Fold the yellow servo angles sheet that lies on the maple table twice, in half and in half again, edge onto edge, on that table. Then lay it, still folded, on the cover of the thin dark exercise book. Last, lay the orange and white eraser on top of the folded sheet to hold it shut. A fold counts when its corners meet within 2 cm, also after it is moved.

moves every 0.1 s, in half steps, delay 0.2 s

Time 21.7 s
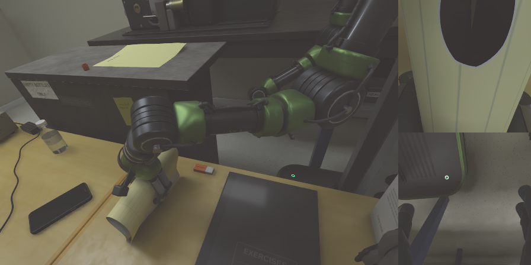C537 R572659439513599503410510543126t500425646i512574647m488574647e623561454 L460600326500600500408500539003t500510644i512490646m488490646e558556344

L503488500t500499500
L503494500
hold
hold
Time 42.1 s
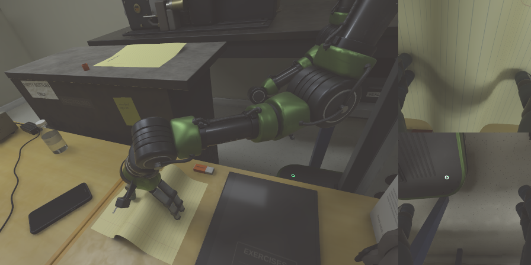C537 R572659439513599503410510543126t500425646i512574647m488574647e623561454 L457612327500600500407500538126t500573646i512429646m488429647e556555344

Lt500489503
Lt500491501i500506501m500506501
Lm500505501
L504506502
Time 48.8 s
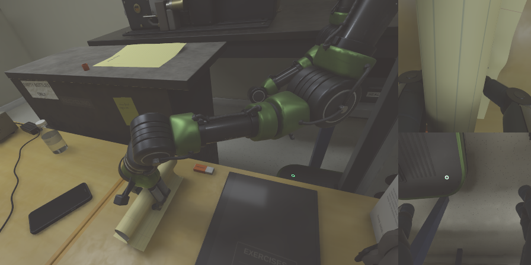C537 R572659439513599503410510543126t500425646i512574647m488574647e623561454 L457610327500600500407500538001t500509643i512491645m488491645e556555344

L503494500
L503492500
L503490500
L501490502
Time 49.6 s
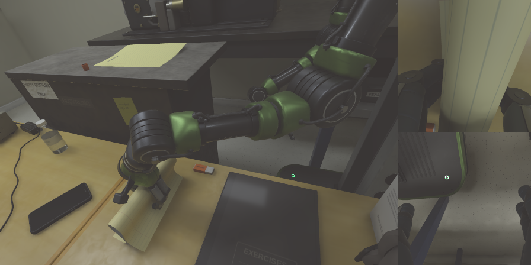C537 R572659439513599503410510543126t500425646i512574647m488574647e623561454 L457608327500600500407500538005t500511644i512490645m488489646e556555344

L503484500
L501482502
L501480502
L501476502
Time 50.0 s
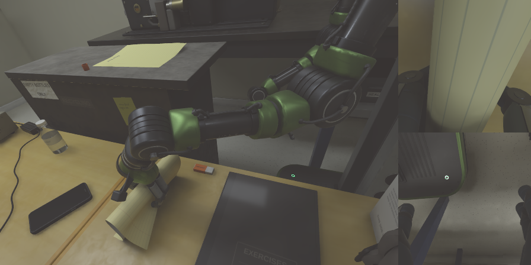C537 R572659439513599503410510543126t500425646i512574647m488574647e623561454 L457606327500600500407500538005t500511644i512490645m488489646e556555344

L503474500
L503472500
L503472500
L503470500
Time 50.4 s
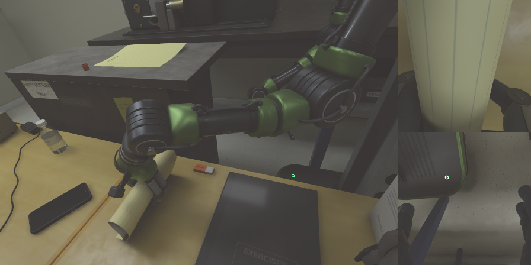C537 R572659439513599503410510543126t500425646i512574647m488574647e623561454 L457602327500600500407500538005t500511644i512489645m488489646e556555344

L503472500
L503480500
hold
hold
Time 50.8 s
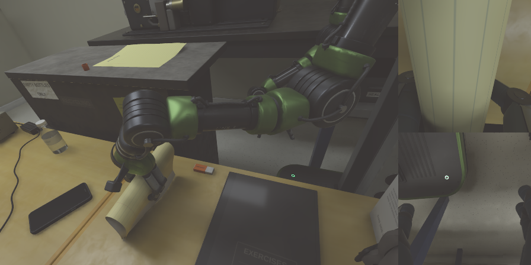C537 R572659439513599503410510543126t500425646i512574647m488574647e623561454 L457598327500600500407500538005t500511644i512489645m488489646e556555344

hold
hold
Li500500501
L504498502t500502501i500498501m500498500
L506498501498502501500t500508501i500492501m500492501
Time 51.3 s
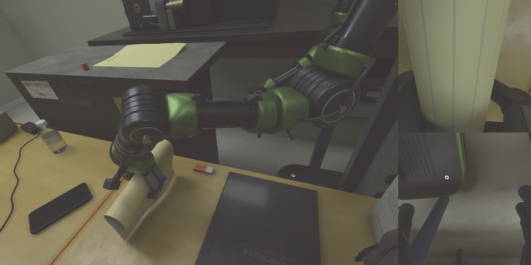C537 R572659439513599503410510543126t500425646i512574647m488574647e623561454 L457597327500600500407500538005t500511644i512489645m488489646e556554343

Lt500511501i500490501m500490501
Lm500491501
Lm500495500
hold
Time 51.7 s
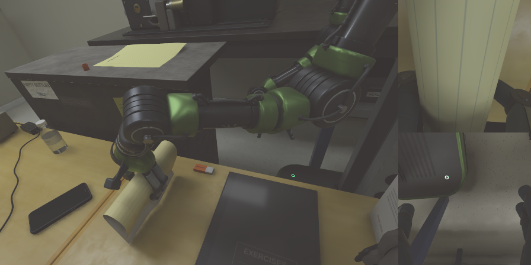C537 R572659439513599503410510543126t500425646i512574647m488574647e623561454 L458597327500600500408500539023t500521645i512481647m488481647e556555344

Lt500504500i500496500m500496500
Li500496500m500496500
L503498500i500496500
hold
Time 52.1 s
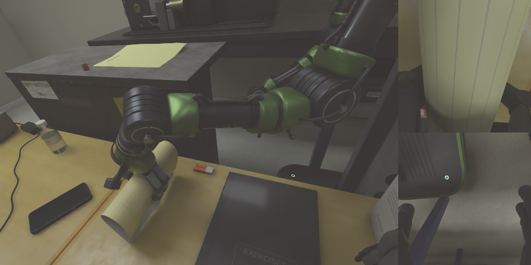C537 R572659439513599503410510543126t500425646i512574647m488574647e623561454 L458597327500600500408500539031t500525645i512477647m488477647e556555344

Lt500504500i500496500m500496500
L504498499t500504500i500496500m500496500
Lm500496500
hold
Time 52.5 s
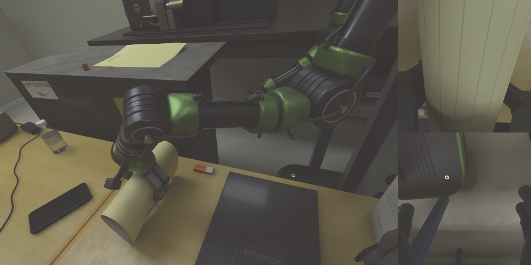C537 R572659439513599503410510543126t500425646i512574647m488574647e623561454 L458597327500600500408500539038t500528645i512473647m488473647e556555344

Lt500504500i500496500m500496500
Lt500504500i500496500m500496500
L504498499t500504500
hold
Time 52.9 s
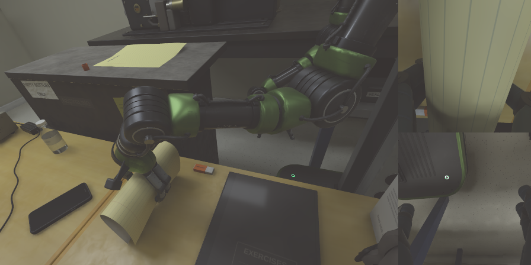C537 R572659439513599503410510543126t500425646i512574647m488574647e623561454 L458597327500600500408500539046t500532645i512469647m488469647e556555344

Lt500504500i500496500m500496500
Lt500504500i500495500m500495500
L504496502m500496500
hold
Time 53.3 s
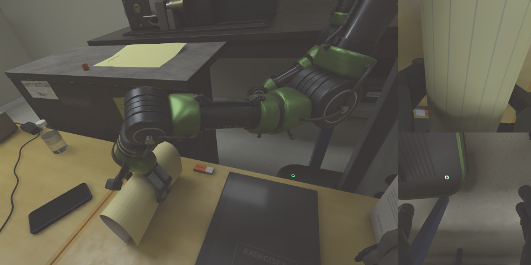C537 R572659439513599503410510543126t500425646i512574647m488574647e623561454 L458597327500600500408500539053t500536645i512466647m488465647e557555344

Lt500504500i500496500m500496500
L503498500t500504500i500496500m500496500
L504498499t500504500
hold
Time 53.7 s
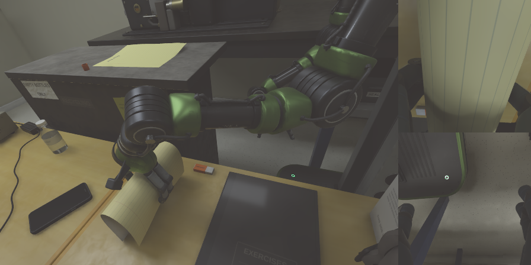C537 R572659439513599503410510543126t500425646i512574647m488574647e623561454 L458597327500600500408500539061t500540645i512462647m488462647e557555344

Lt500504500i500496500m500496500
Lt500504500i500495500m500495500
L503498500
hold
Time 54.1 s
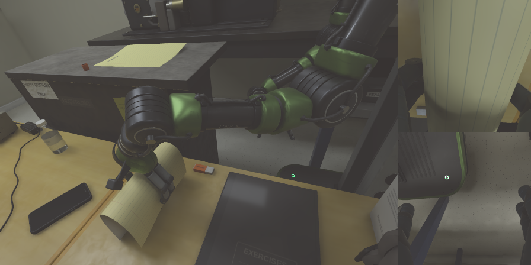C537 R572659439513599503410510543126t500425646i512574647m488574647e623561454 L459597326500600500408500539069t500544645i512458647m488458647e557555344

Lt500504500i500496500m500496500
L504498499t500504500i500496500m500496500
Lt500504500
hold
Lt500504500i500496500m500496500
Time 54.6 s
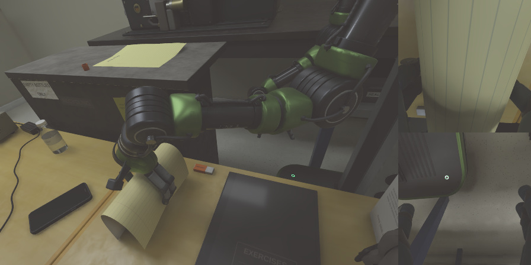C537 R572659439513599503410510543126t500425646i512574647m488574647e623561454 L459597326500600500408500539078t500548645i512453647m488453647e557555344

L504500502t500504500i500496500m500495500
Lt500504500i500496500
L506502501t500506500i500494500m500494500
Lt500504500m500496500
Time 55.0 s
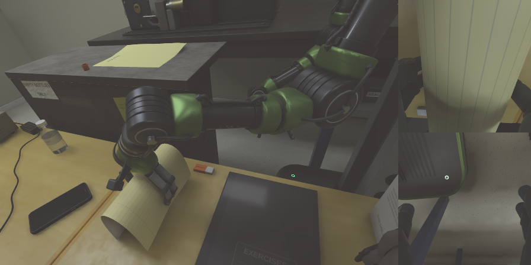C537 R572659439513599503410510543126t500425646i512574647m488574647e623561454 L459597326500600500408500539085t500552645i512449647m488449647e557555344

L504502499t500507500i500492500m500493500
L504502499t500504500i500496500m500496500
L504504499t500508500i500492499m500492499
L504504499t500505500i500496499m500495499
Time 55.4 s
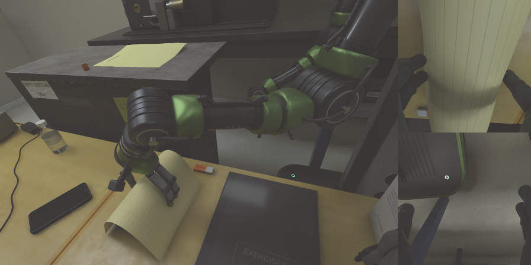C537 R572659439513599503410510543126t500425646i512574647m488574647e623561454 L459598326500600500408500539098t500558646i512443647m488443647e558555344

L504504499t500509500i500492500m500491500
L506504501t500504500i500496500m500496500
L506506501t500508500i500491500m500492500
L506508501t500504500i500496500m500496500
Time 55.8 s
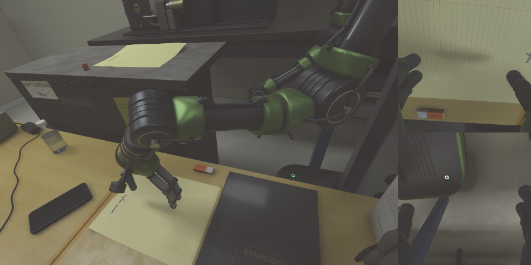C537 R572659439513599503410510543126t500425646i512574647m488574647e623561454 L460599326500600500408500539114t500566646i512435647m488435647e558556344

L504508499t500508499i500492499m500492499
L504508499t500503500i500497500m500497500
L504510499t500508497i500492497m500492497
L504512499t500503500i500497500m500498500
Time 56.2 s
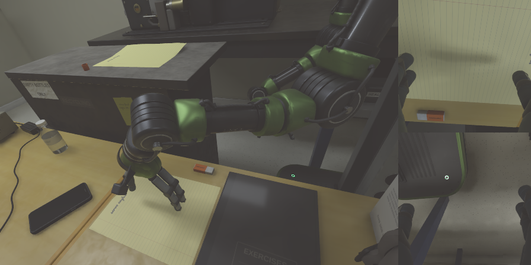C537 R572659439513599503410510543126t500425646i512574647m488574647e623561454 L460601326500600500408500539126t500574645i512428646m488428646e559556344

L504512499t500509495i500491495m500491495
L504512499t500501499i500498499m500498499
L504514502t500508494i500491494m500491494
L504516502t500503498i500497498m500497498
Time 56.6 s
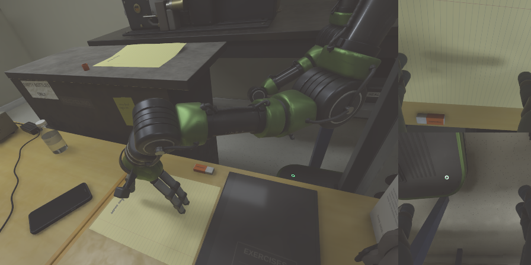C537 R572659439513599503410510543126t500425646i512574647m488574647e623561454 L461603326500600500408500539126t500580643i512421644m488421644e559556344

L503516500t500511493i500490493m500489493
L503516500t500505497i500495497m500495497
L503518500t500510493i500489493m500489493
L501518502
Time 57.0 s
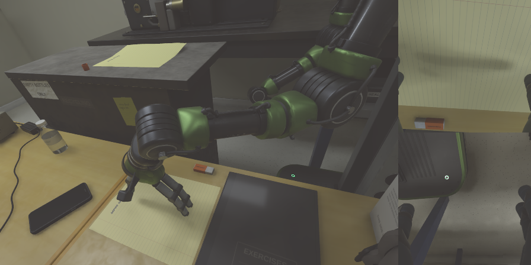C537 R572659439513599503410510543126t500425646i512574647m488574647e623561454 L461606326500600500408500539126t500587638i512414639m488414639e560556344

L501512502
Lt500503498
hold
L503498500
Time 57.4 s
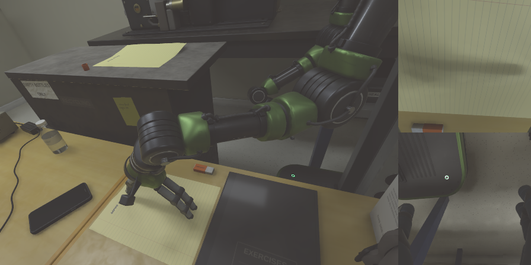C537 R572659439513599503410510543126t500425646i512574647m488574647e623561454 L461609326500600500408500539126t500595633i512406634m488406634e560556344

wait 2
L497502502t500501499i500498498
L490506503t500498501i500501500m500502501
L485508503m500503501
L485510503500498500500t500496503i500505503m500504503
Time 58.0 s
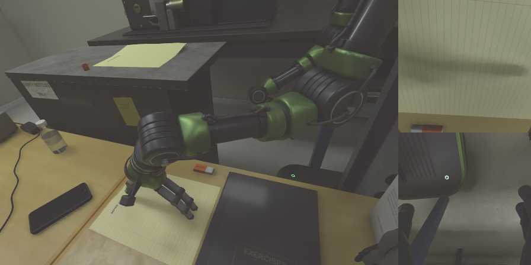C537 R572659439513599503410510543126t500425646i512574647m488574647e623561454 L461609326500600500408500539126t500596632i512405633m488405634e559556344

L490512503t500495503i500505503m500504503
L494516502t500495503i500505503m500504503
L498516501500500500500t500496503i500504503
L500516503i500502501m500503501
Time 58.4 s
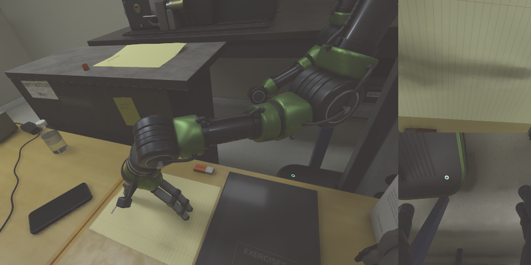C537 R572659439513599503410510543126t500425646i512574647m488574647e623561454 L458611326500600500407500538126t500592635i512409636m488410636e557555344

L501512502i500502502m500501501
Lt500498501i500502501m500504502
L503500500t500497502i500503502m500502502
L503498500t500496502i500502501m500502501
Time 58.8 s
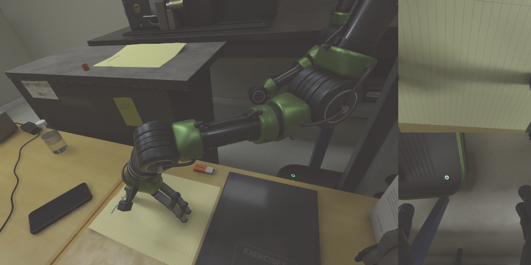C537 R572659439513599503410510543126t500425646i512574647m488574647e623561454 L457614326500600500408500538126t500589637i512412637m488412638e557555344

L503496500t500492504i500505502m500505502
L503496500t500488506i500508504m500508504
L503496500
L503496500
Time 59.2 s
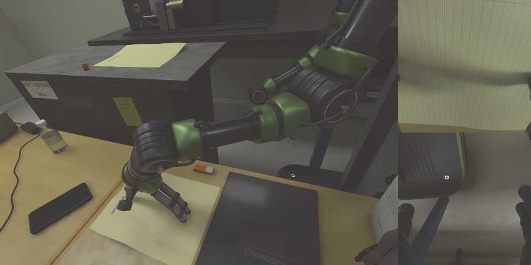C537 R572659439513599503410510543126t500425646i512574647m488574647e623561454 L457613326500600500408500538126t500586638i512415639m488415639e557555344

L504496499t500494503i500504502m500504502
Lt500494503m500504502
L503498500t500486507i500511506m500512506
L504498502
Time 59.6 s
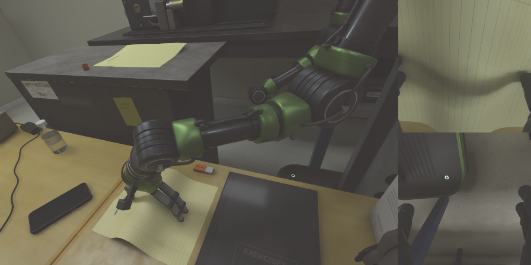C537 R572659439513599503410510543126t500425646i512574647m488574647e623561454 L457613326499600500408500538126t500579642i512420642m488420642e557555344

L504498502t500484507i500513507m500513507
L506502501t500488503i500511504m500511504
Lt500493501i500506502m500507502
Lt500492500i500507501m500507501
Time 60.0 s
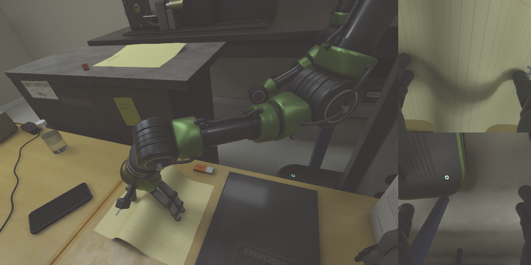C537 R572659439513599503410510543126t500425646i512574647m488574647e623561454 L457611326499600500408499538123t500569647i512429647m488429647e557555344

L503506500t500493501i500506501m500506501
L503504500t500492501i500507501m500507501
Lt500493501i500506501m500507501
Lt500493501i500506501
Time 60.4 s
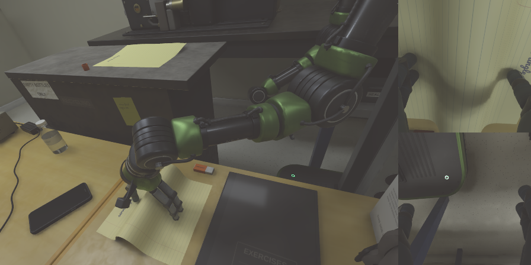C537 R572659439513599503410510543126t500425646i512574647m488574647e623561454 L457611326500600500408500538112t500563647i512434648m488434648e557555344

Lt500493501i500506501m500506501
Li500506501m500506501
Lt500494500
Li500505500m500505500
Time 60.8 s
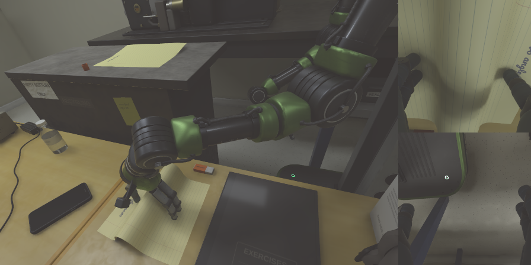C537 R572659439513599503410510543126t500425646i512574647m488574647e623561454 L457611326500600500408500538103t500558648i512438649m488438648e557555344

Lt500495500i500505500m500505500
Lt500495500i500506500m500506500
Lt500495500i500506500m500506500
Lt500494500i500506500m500506500
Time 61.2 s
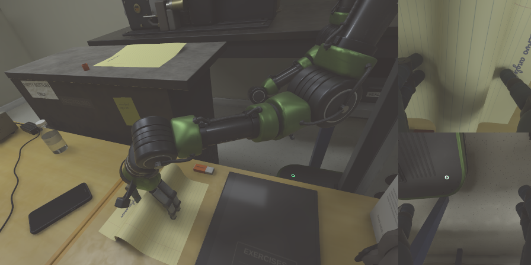C537 R572659439513599503410510543126t500425646i512574647m488574647e623561454 L457611326500600500408500538096t500555648i512441648m488442648e557555344

Lt500494500i500506500m500506500
L504504502t500494499i500507500m500506500
Lt500494499i500507500m500506500
Lt500493499i500507500m500507500
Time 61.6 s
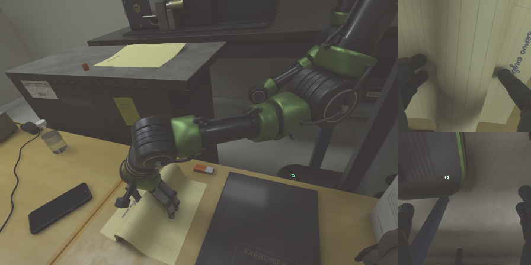C537 R572659439513599503410510543126t500425646i512574647m488574647e623561454 L457611326500600500408500538088t500551647i512446648m488446648e557555344

Lt500493499i500509499m500509499
Lt500492499i500510499m500510499
Lt500492499i500510499m500510499
Lt500493499i500508499m500508499
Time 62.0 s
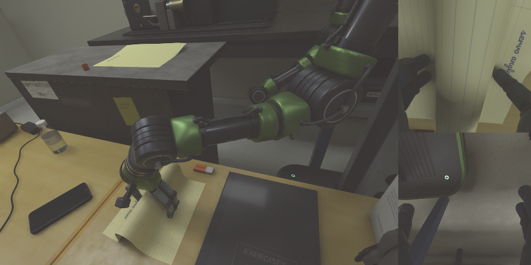C537 R572659439513599503410510543126t500425646i512574647m488574647e623561454 L457611326500600500408500538074t500544646i512452647m488453647e557555344

L504502499t500496500i500505500m500505500
Lt500502500i500500501m500499500
Lt500507501i500496501m500495501
Lt500509500i500494500m500494500
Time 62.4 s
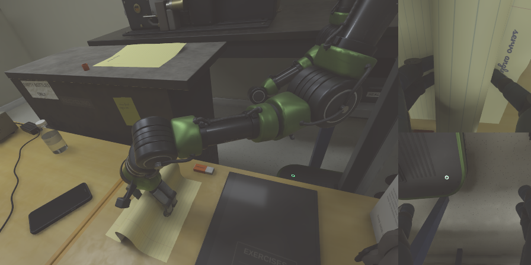C537 R572659439513599503410510543126t500425646i512574647m488574647e623561454 L457611326500600500408500538060t500538645i512460646m488461646e557555344

L503502500t500508500i500493500m500495500
Lt500506500i500494500m500496500
Lt500504500i500495500m500497500
hold
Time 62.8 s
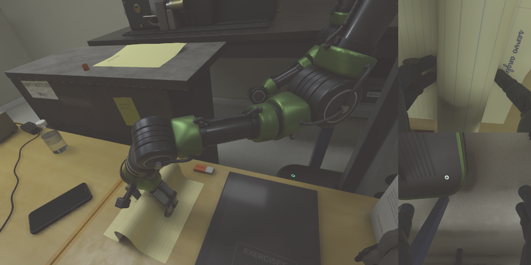C537 R572659439513599503410510543126t500425646i512574647m488574647e623561454 L457611326500600500408500538073t500546645i512456646m488456646e557555344

Lt500498500i500501500m500502500
Lt500492500i500506500m500506500
Lt500488500i500510500m500509500
Lt500487499i500510500m500510500
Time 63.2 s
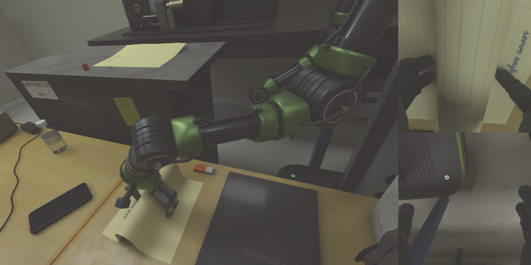C537 R572659439513599503410510543126t500425646i512574647m488574647e623561454 L457611326500600500408500538077t500548645i512454646m488454646e557555344

Lt500488499i500510500m500510500
Lt500491499i500509499m500509499
hold
Li500505500m500505500
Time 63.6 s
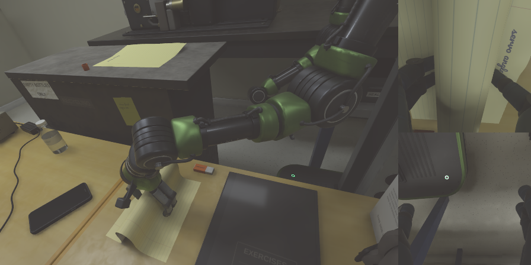C537 R572659439513599503410510543126t500425646i512574647m488574647e623561454 L457611326500600500408500538053t500534645i512464646m488464646e557555344

Lt500499500
Lt500502501i500499501m500499501
Lt500504501i500496501m500496501
Lt500505501i500495501m500495501
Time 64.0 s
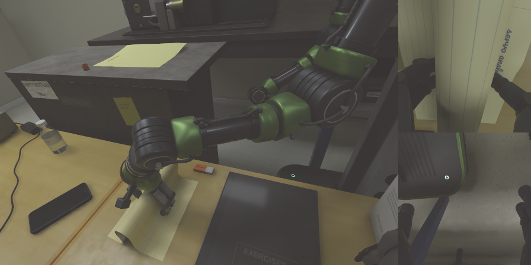C537 R572659439513599503410510543126t500425646i512574647m488574647e623561454 L457611326500600500408500538045t500532644i512469646m488469646e557555344

Lt500505501i500495501m500495501
Li500495500m500495500
Lt500503500
Li500496500m500496500
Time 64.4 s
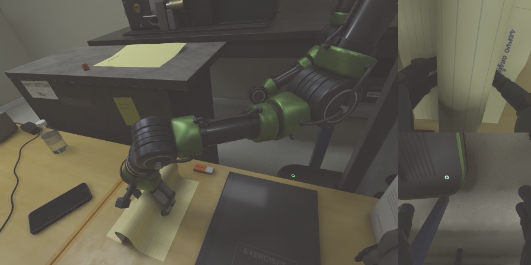C537 R572659439513599503410510543126t500425646i512574647m488574647e623561454 L457611326500600500408500538053t500536645i512466647m488466647e557555344

Lt500498500i500502500m500502500
Lt500492499i500506499m500506499
Lt500488498i500510499m500510499
Lt500488498i500509499m500509499
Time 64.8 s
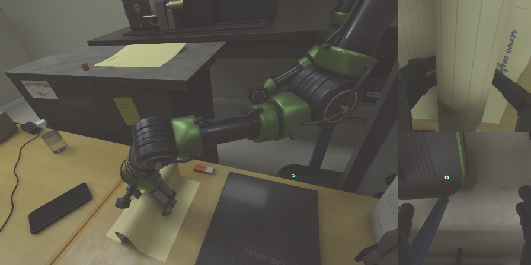C537 R572659439513599503410510543126t500425646i512574647m488574647e623561454 L457611326500600500408500538054t500536645i512465646m488465646e557555344

Lt500490498i500508499m500509499
Li500506500
Lt500494499i500507499m500507499
Lt500495500i500506500m500506500
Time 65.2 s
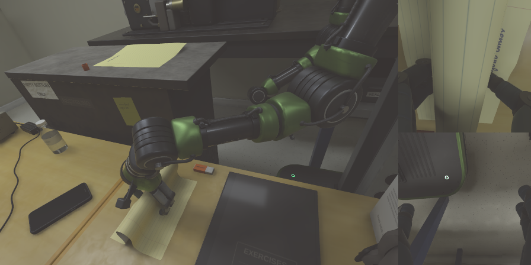C537 R572659439513599503410510543126t500425646i512574647m488574647e623561454 L458612326500600500408500538031t500523643i512474645m488475645e557555344

Lt500495500i500506500m500506500
Lt500495500i500505500m500505500
L503496500t500495499i500505499m500505499
Lt500495499i500505499m500505499
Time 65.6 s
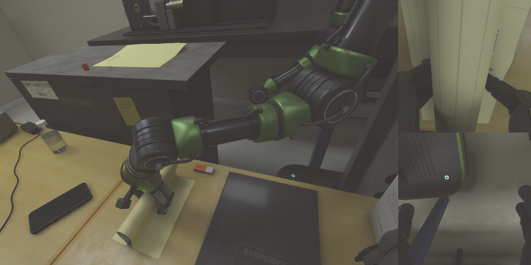C537 R572659439513599503410510543126t500425646i512574647m488574647e623561454 L458612326500600500408500538019t500518643i512481645m488481645e557555344

L501494502t500496499i500505499m500505499
L501494502t500497500
L501492502t500497500i500504500m500503500
L503492500t500497500m500503500
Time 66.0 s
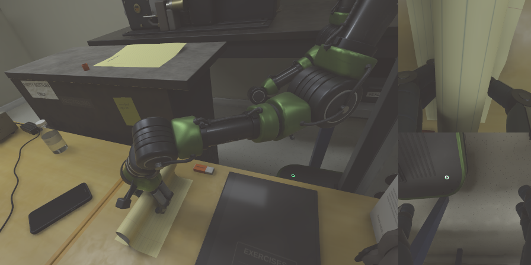C537 R572659439513599503410510543126t500425646i512574647m488574647e623561454 L458611326500600500408500538009t500513642i512486644m488486644e557555344

L503492500t500497500i500503500m500503500
L503490500t500497500i500503500m500503500
Lt500497500i500503500m500503500
Li500503500m500503500
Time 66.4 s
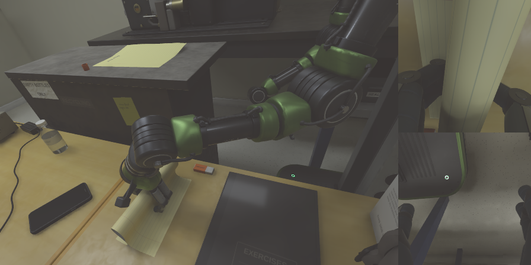C537 R572659439513599503410510543126t500425646i512574647m488574647e623561454 L458610326500600500408500538003t500510642i512489644m488489644e557555344

Lt500498500
Lt500500501i500501500
Lt500501501i500499501m500499501
Lt500502501
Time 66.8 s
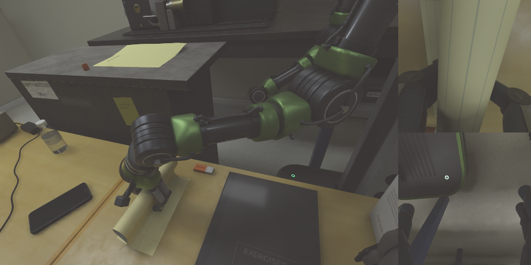C537 R572659439513599503410510543126t500425646i512574647m488574647e623561454 L458610326500600500408500538000t500508643i512491644m488491644e557555344

Lt500503501i500498501m500498501
L501496502t500501501i500499501m500499501
L501494502
L503492500
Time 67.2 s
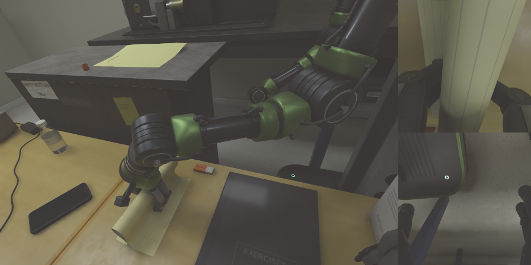C537 R572659439513599503410510543126t500425646i512574647m488574647e623561454 L458610326500600500408500538004t500511644i512490645m488490645e557555344

L503492500i500501500m500501500
L503492500t500499500
L503490500m500502500
L501488502i500501500
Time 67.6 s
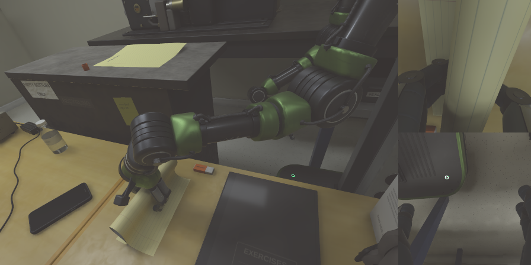C537 R572659439513599503410510543126t500425646i512574647m488574647e623561454 L458609326500600500408500538004t500510644i512490646m488490646e557555344

L501486502i500501500
L501486502t500499500
L503484500i500501500
L503484500i500501500m500501500
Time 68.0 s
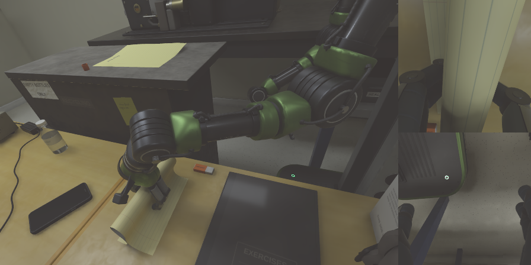C537 R572659439513599503410510543126t500425646i512574647m488574647e623561454 L457607326500600500408500538002t500510644i512491646m488491646e557555344

L503482500t500499500
L503480500i500501500
L501476502i500501500m500501500
L501474502t500499500i500502500
